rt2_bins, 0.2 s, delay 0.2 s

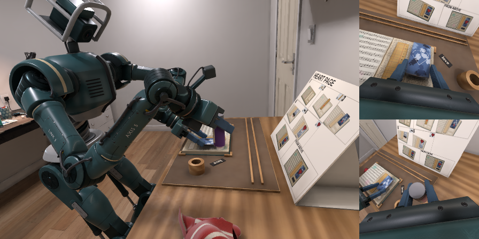R 603 -223 197, 55 55 -64, 71 -71 0, 29. L 501 12 52, 80 0 -61, 1 -100 0, 57. Base. Camera 641 -740 399, -27 91 -32, 96 25 -11

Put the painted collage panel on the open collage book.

0 128 128 128 128 128 128 211 128 128 125 128 128 128 141 128 128 128
